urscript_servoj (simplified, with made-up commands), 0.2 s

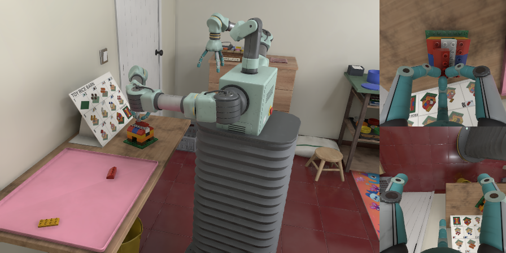R joints -14 107 41 114 -113 134 97, 328 -428 331, 0 0 -100, 35 94 0, 142, tips 0 -82 147, 71 41 147, -71 41 147. L joints 84 3 -82 66 -138 117 134, 564 -29 111, 0 1 -100, -36 93 1, 11, tips 0 14 132, 11 -6 132, -11 -6 132. Torso joints 398. Base. Camera -252 1230 777, 36 -83 -42, -91 -41 3
right: servoj([-0.2464, 1.8757, 0.7227, 1.9902, -1.9728, 2.3425, 1.6912])
right: rq_move(0)
right: set_thumb([0.000, -0.082, 0.147])
right: set_index([0.071, 0.041, 0.147])
right: set_middle([-0.071, 0.041, 0.147])
left: servoj([1.4737, 0.0483, -1.4269, 1.1518, -2.4021, 2.0411, 2.3470])
left: rq_move(236)
left: set_thumb([0.000, 0.014, 0.132])
left: set_index([0.011, -0.006, 0.132])
left: set_middle([-0.011, -0.006, 0.132])
set_torso([0.398])
set_base([0.000, 0.000, 0.0000])

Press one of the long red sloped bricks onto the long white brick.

right: servoj([-0.2488, 1.8755, 0.7226, 1.9903, -1.9723, 2.3408, 1.6925])
left: servoj([1.4780, 0.0293, -1.4315, 1.0723, -2.3938, 2.0223, 2.2983])
left: rq_move(226)
left: set_thumb([0.000, 0.016, 0.132])
left: set_index([0.013, -0.008, 0.132])
left: set_middle([-0.014, -0.008, 0.132])
set_base([0.000, 0.000, 0.0002])
